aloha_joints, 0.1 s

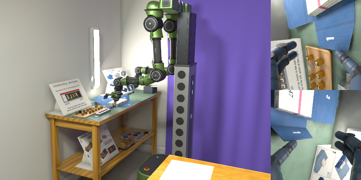R joints 4 -11 102 6 -80 -27, 511 -189 98, 73 31 -62, 57 24 79, 80, tips 0 -49 146, 12 48 147, -12 48 147. L joints -1 -13 96 3 -72 -17, 496 177 55, 75 -24 -62, -59 19 -79, 80, tips 0 49 146, 12 -48 147, -12 -48 147. Torso joints 718. Base. Camera -691 2249 618, 40 -90 -19, -91 -41 1
[-0.017, -0.225, 1.678, 0.060, -1.252, -0.301, 0.63, 0.000, 0.049, 0.146, 0.012, -0.048, 0.147, -0.012, -0.048, 0.147, 0.064, -0.191, 1.774, 0.096, -1.397, -0.470, 0.63, 0.000, -0.049, 0.146, 0.012, 0.048, 0.147, -0.012, 0.048, 0.147, 0.718, 0.000, 0.000, 0.000]

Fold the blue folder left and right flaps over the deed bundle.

[-0.028, -0.223, 1.675, 0.060, -1.251, -0.284, 0.64, 0.000, 0.049, 0.145, 0.012, -0.048, 0.147, -0.012, -0.048, 0.147, 0.064, -0.190, 1.771, 0.100, -1.393, -0.470, 0.64, 0.000, -0.050, 0.145, 0.012, 0.048, 0.147, -0.012, 0.048, 0.147, 0.718, 0.000, 0.000, 0.000]
